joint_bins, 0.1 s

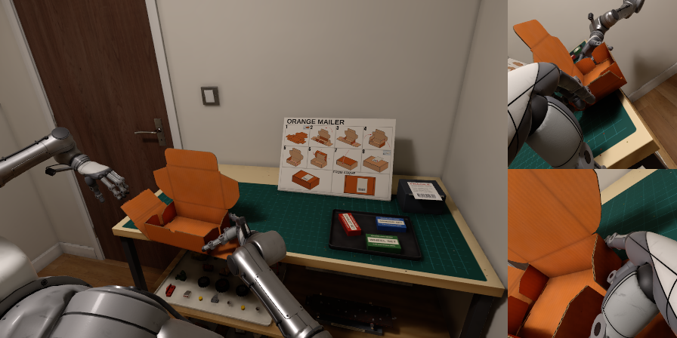R joints 22 43 -36 117 52 -31 80, 607 -75 883, -4 95 -31, 99 1 -10, 97, tips 8 -18 130, 27 146 115, 6 43 69, -10 38 110. L joints 52 62 -34 75 127 -86 -72, 648 339 943, -1 -31 -95, 4 95 -31, 93, tips 10 4 134, 25 -105 136, 6 -106 135, -11 -107 131. Torso joints 664. Base. Camera -42 -444 1419, 86 30 -41, 29 -95 -7

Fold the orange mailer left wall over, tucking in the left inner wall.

128 128 128 128 128 128 128 201 128 128 128 128 128 128 128 128 128 128 128 128 126 126 127 133 126 133 131 192 128 128 128 128 128 128 128 127 128 128 129 128 128 128 128 128
